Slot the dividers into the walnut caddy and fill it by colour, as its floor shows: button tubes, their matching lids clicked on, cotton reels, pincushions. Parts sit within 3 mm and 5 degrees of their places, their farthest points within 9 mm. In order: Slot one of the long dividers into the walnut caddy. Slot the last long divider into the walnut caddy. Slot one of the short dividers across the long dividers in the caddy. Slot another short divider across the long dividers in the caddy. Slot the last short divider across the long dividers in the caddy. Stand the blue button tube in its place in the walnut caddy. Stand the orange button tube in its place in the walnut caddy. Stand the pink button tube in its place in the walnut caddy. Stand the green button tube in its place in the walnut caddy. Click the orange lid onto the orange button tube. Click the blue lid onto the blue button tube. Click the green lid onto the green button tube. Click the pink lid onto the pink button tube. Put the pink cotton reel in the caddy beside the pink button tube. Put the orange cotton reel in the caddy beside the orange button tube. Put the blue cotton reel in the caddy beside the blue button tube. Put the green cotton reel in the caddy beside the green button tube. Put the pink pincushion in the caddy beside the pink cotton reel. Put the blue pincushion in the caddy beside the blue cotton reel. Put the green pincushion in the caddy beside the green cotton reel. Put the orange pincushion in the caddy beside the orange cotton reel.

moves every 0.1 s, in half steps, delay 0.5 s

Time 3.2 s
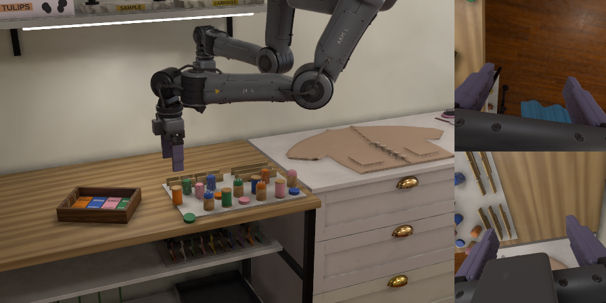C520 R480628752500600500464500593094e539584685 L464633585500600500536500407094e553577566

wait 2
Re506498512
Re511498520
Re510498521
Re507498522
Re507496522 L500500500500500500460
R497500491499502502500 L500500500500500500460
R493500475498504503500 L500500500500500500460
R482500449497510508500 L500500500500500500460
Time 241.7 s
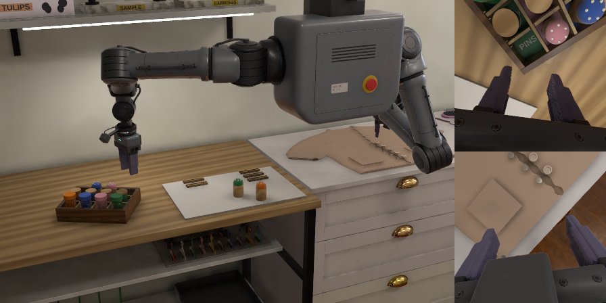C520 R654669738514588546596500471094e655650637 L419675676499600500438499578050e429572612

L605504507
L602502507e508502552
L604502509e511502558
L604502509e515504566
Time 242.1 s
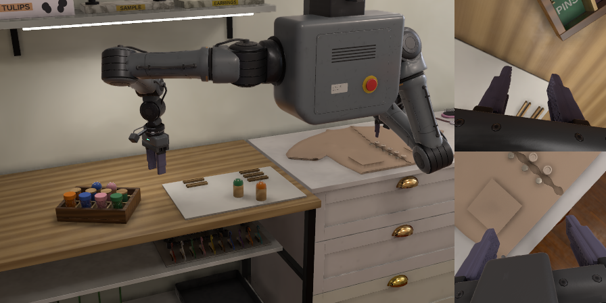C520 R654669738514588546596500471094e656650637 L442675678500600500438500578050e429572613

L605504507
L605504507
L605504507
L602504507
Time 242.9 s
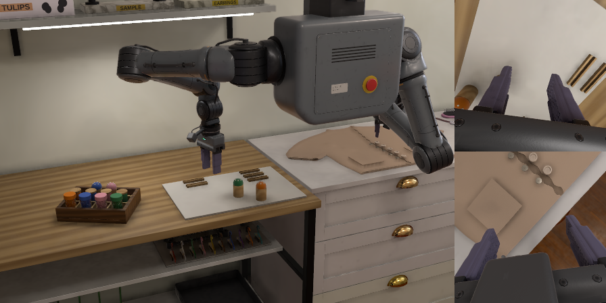C520 R654669738514588546596500470094e656650637 L488677680500600500438500578050e435576637

L506516499
hold
hold
hold
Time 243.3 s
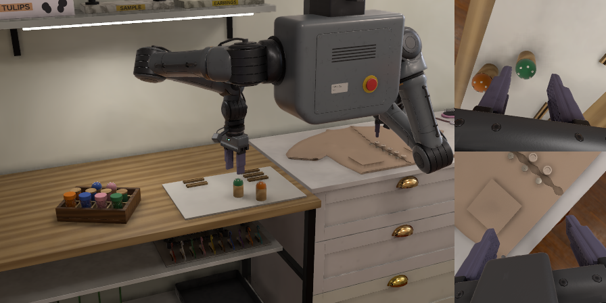C520 R654668738514588546596500471094e656649637 L507678681500600500438500578050e444579653

hold
L499510502
L499524502
L500536500
L500542500
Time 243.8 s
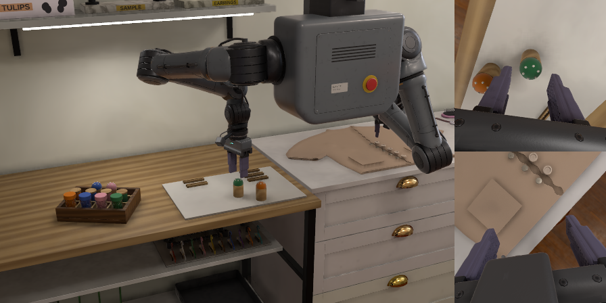C520 R654669738514588546596500471094e655649637 L508681681500600500438500578050e446582656

L500536500
L500524500
L500512500
L500504500
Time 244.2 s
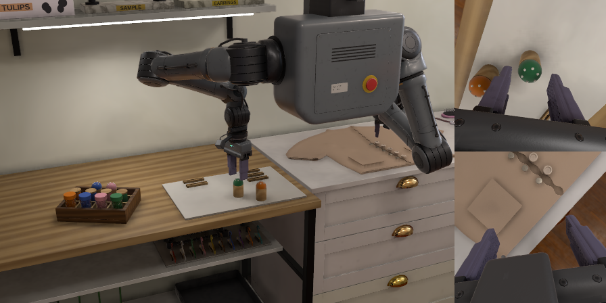C520 R654669738514588546596500470094e655649637 L508684681500600500438500578050e447583656

hold
L500500500500500500482
hold
hold
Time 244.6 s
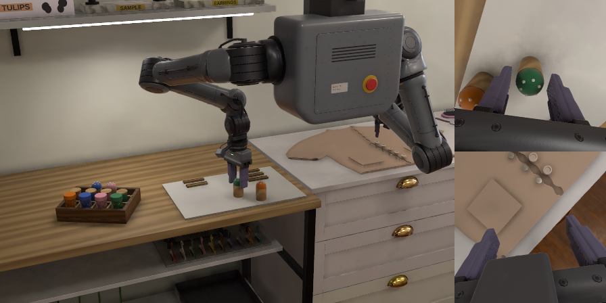C520 R654669738514588546596500471094e655649637 L508691681500600500438500578050e448588656

hold
hold
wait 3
L500500500500500500496
hold
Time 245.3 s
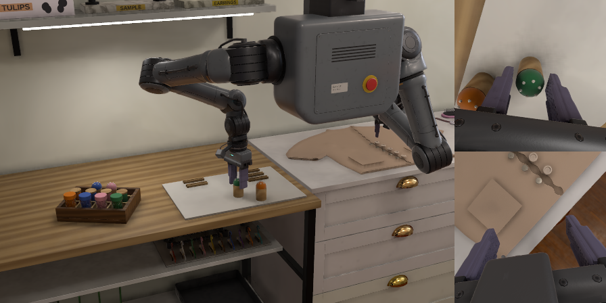C520 R654669738514588546596500471094e655649637 L508691681500600500438500578038e448588656

hold
L498486499
L496468499
L486442500e484456491
L471422497
L446424494
L422438490
L404462487
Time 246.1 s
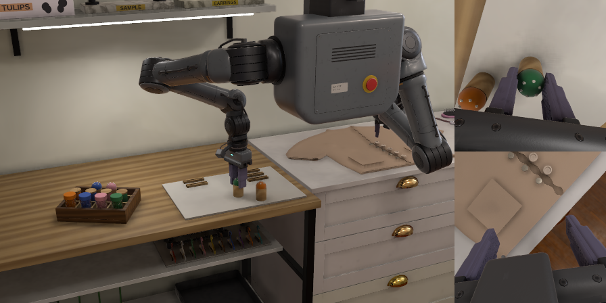C520 R654669738514588546596500471094e655649637 L508690681500600500438500578035e447588655

L396482489
L393492489
L391496488e478486419
L391496488
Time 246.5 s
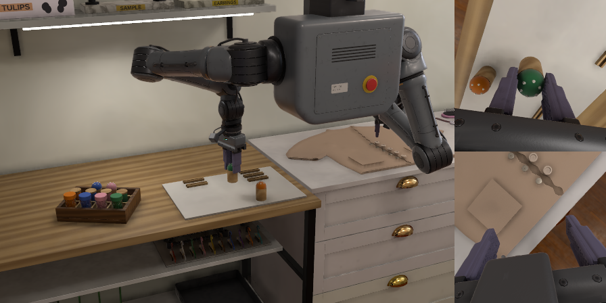C520 R654668738514588546596500471094e655650637 L501676680500600500438500578035e442577649

L391496488
L393496486
L391496488
L391496488
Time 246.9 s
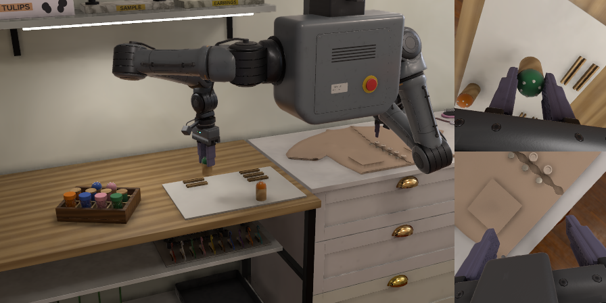C520 R654669738514588546596500471094e655650637 L479670678500600500438500578035e433573629

L393494489
L393494489e500492478
L394496488e499492487
L405498490e498496496
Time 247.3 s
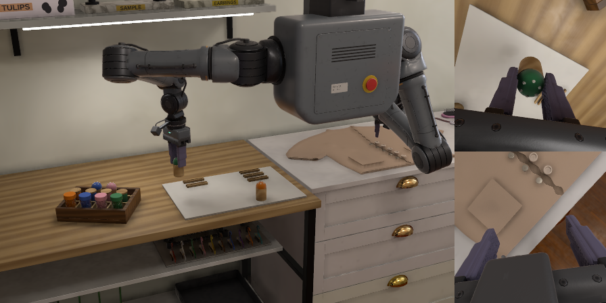C520 R654669738514588546596500471094e655650637 L455669676500600500438500578035e430571614

L421504491
L450514495
L478522497
L493516500
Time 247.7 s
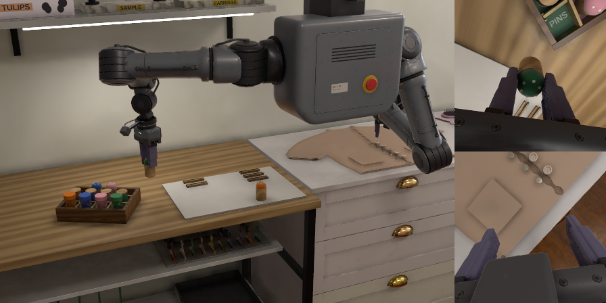C520 R654669738514588546596500471094e655650637 L431668674501600500438500578035e429570606

hold
hold
hold
hold
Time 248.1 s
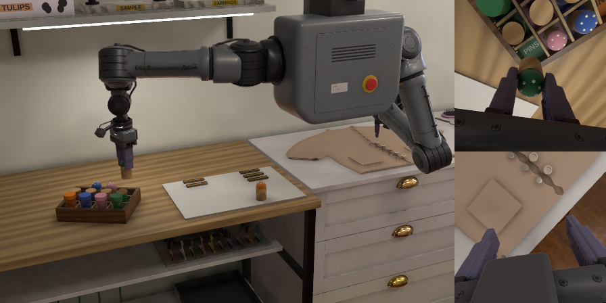C520 R654669738514588546596500471094e655649637 L414669672500600500438500578035e429570607

L503514499
L503530499
L503550499
L502562501
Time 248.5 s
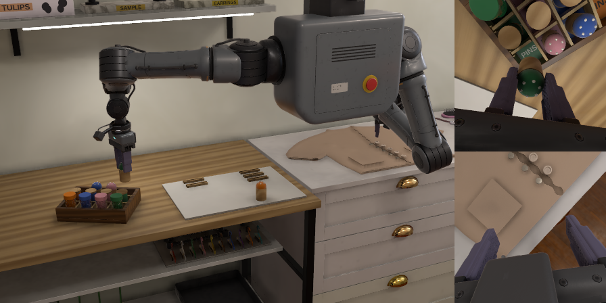C520 R654669738514588546596500471094e655649637 L413671672500600500438500578035e429571607

L502560501
L500548500
L498534499
L501524498500500500510
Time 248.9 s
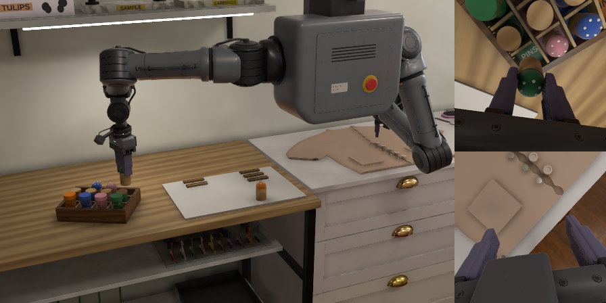C520 R654669738514588546596500471094e655649637 L413676672500600500438500578035e429572608

hold
hold
hold
L498500499
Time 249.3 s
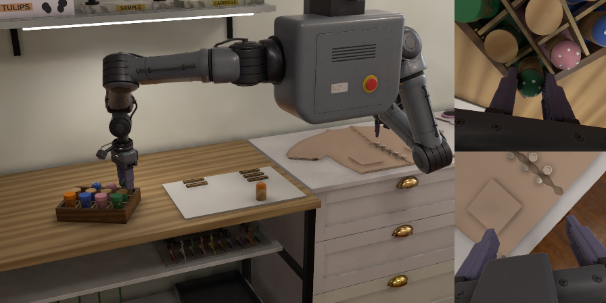C520 R654669738514588546596500471094e655649637 L413688672500600500438500578035e430577613

hold
hold
hold
hold
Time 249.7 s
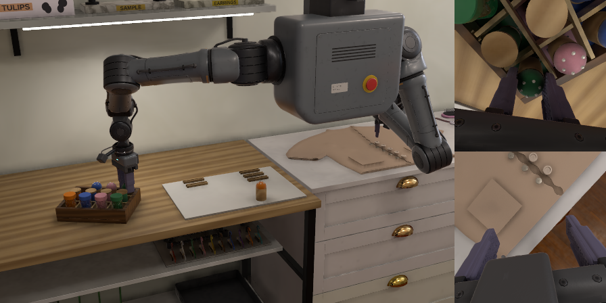C520 R654669738514588546596500471094e655649637 L413690672500600500438500578036e430578613

hold
L500486500
L502470501500500500505
L509450501e497476483
L520438502e496470481
L549450503500502500500
L579474501500504500500
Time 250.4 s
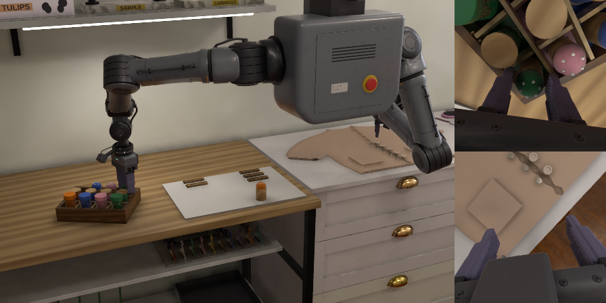C520 R654669738514588546596500471094e655649637 L413690672500600500438500578045e430578613

L597492501498504499500
L603498503498506499500
L604500504500506500500
L605502502500506500500
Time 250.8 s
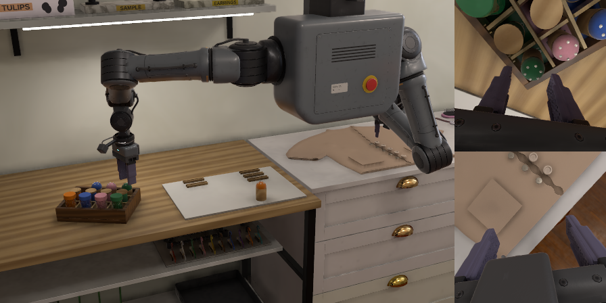C520 R654669738514588546596500471094e655649637 L415680672500600500438500578050e429573610

L605502502500508500500e500498534
L604502504500508500500
L604500504499508497500
L605502502499508497500
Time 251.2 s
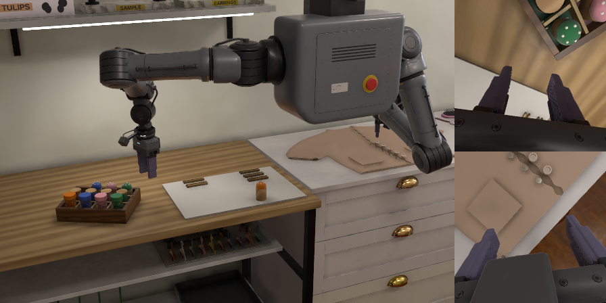C520 R654669738514588546596500470094e655649637 L435676672500600500441500580050e429573608

L603502503500508500500
L604500504500510500500
L604500504500508500500e522510584
L605502502498508499500e533512593
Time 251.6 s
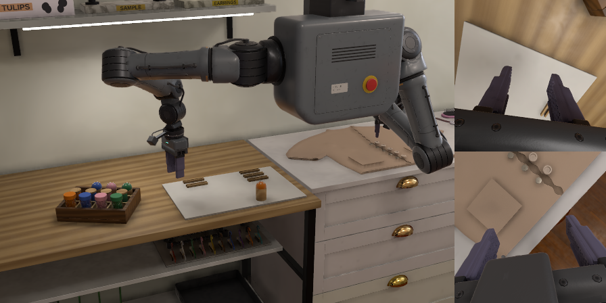C520 R654669738514588545596500470094e656650637 L458676673499600500445499584050e430573614

L605502502498508499500e540514596
L605500502501508498500e550514596
L604500504501506498500e559510597
L603502503500506500500e572498603
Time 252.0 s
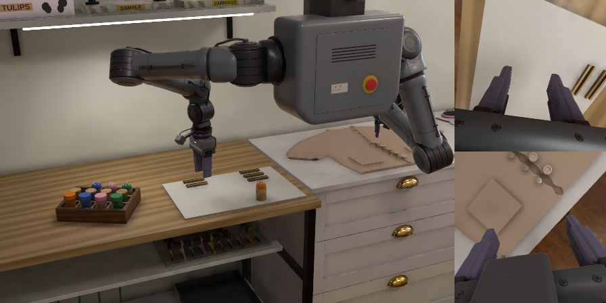C520 R654669738514588546596500470094e656649637 L482677673500600500451500587050e433576629

L591504502500506500500e575496591
L574508502
L546516500498502499500
L520520499
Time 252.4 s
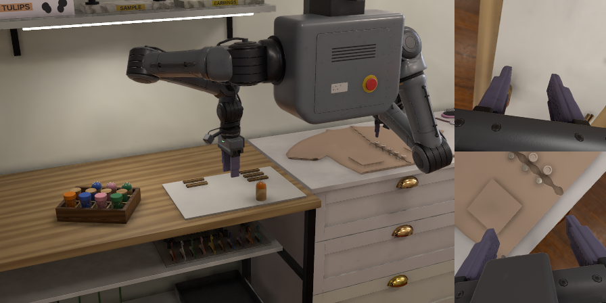C520 R654669738515588546596500470094e655649637 L505677673500600500456500590050e442579650

L503514499500502500500
hold
hold
L502500501
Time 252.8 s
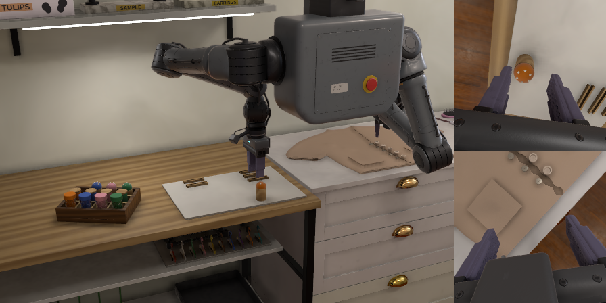C520 R654669738515588546596500470094e656649637 L525678673500600500459500591050e458580669

hold
hold
hold
L498510499
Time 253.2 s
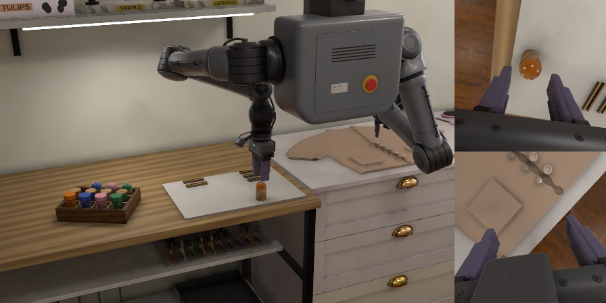C520 R654669738514588546596500471094e655649637 L527681673500600500460500592050e461582671

L498524499
L500536500
L500542500
L500536500
L501526498
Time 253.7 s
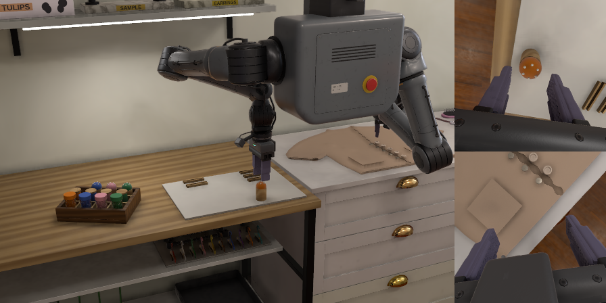C520 R654669738514588546596500471094e655650637 L528681673500600500460500592050e461582671

L500512500
hold
hold
L498500499500500500482
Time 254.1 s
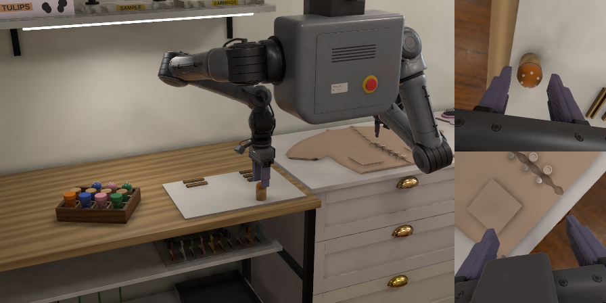C520 R654669738514588546596500471094e655650637 L527688673500600500460500592050e461588670

hold
L500500500
hold
hold
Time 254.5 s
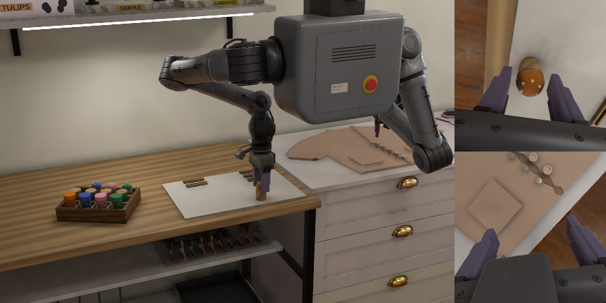C520 R654669738514588546596500471094e655649637 L528691673500600500460500592050e461590670

hold
hold
L500500500500500500496
hold
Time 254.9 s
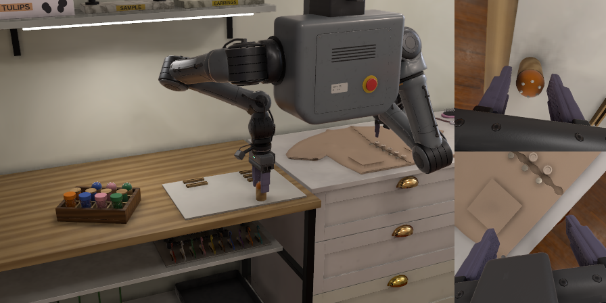C520 R654669738514588546596500471094e655650637 L527691673500600500460500592043e461590669

hold
L500486500
L497470501
L483446500e480458494
L466430500e468440483
L437436500500498500500
L415454500500496500500
L401472499500496500500
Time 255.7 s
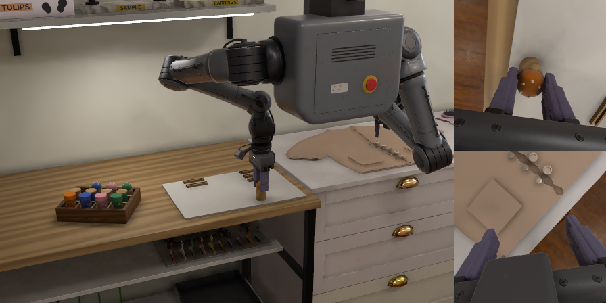C520 R654669738514588546596500471094e655650637 L528690673500600500460500592035e461589670

L395488500500496500500
L395494500500496500500e444476402
L395496500499494502500
L392496501499494502500
